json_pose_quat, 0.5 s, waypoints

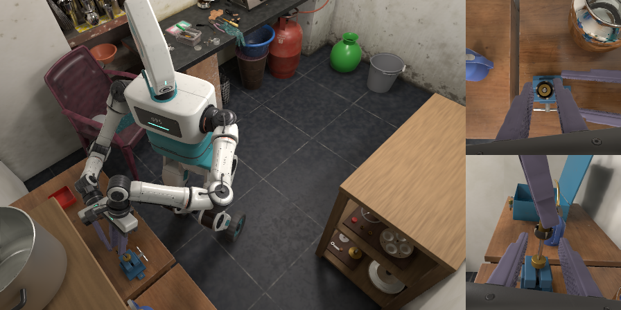R 571 78 999, 46 86 -23, 88 -48 0, 46. L 587 113 1035, 38 -9 -92, -24 -97 0, 30. Base. Camera 765 689 2040, -53 -32 -79, -45 89 -5
{"right": {"position": [0.571, 0.078, 0.999], "rotation": [0.319, -0.673, -0.401, -0.534], "gripper": 0.046}, "left": {"position": [0.587, 0.113, 1.035], "rotation": [0.023, 0.972, -0.118, 0.200], "gripper": 0.030}, "base": [0.000, 0.000, 0.000]}

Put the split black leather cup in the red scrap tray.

{"right": {"position": [0.584, 0.104, 0.994], "rotation": [0.318, -0.673, -0.400, -0.535]}, "left": {"position": [0.587, 0.112, 1.027], "rotation": [0.027, 0.972, -0.118, 0.200], "gripper": 0.000}}
